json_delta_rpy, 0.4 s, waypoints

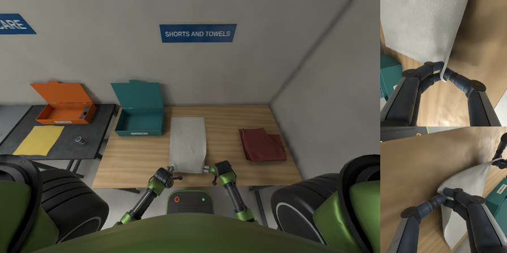R 306 -100 36, 22 57 -79, 10 79 60, 0, tips 0 -5 141, 12 7 144, -12 5 144. L 300 129 37, 60 -2 -80, -80 -3 -60, 0, tips 0 4 141, 12 -7 144, -12 -5 144. Base. Head 0 58. Camera 99 0 938, 53 0 -85, 0 -100 0

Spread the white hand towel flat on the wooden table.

{"right": {"position": {"x": -21.6, "y": 0.9, "z": -7.8}, "rotation": {"roll": -6.8, "pitch": 1.8, "yaw": 5.3}, "thumb": {"thumb_x": 0.0, "thumb_y": 18.6, "thumb_z": -11.1}, "index": {"index_x": 0.0, "index_y": -16.3, "index_z": -8.4}, "middle": {"middle_x": 0.0, "middle_y": -14.5, "middle_z": -7.6}}, "left": {"position": {"x": -23.4, "y": 2.5, "z": -9.2}, "rotation": {"roll": 0.1, "pitch": 3.8, "yaw": 0.0}, "thumb": {"thumb_x": 0.0, "thumb_y": -18.9, "thumb_z": -11.2}, "index": {"index_x": 0.0, "index_y": 17.8, "index_z": -9.0}, "middle": {"middle_x": 0.0, "middle_y": 15.8, "middle_z": -8.2}}}
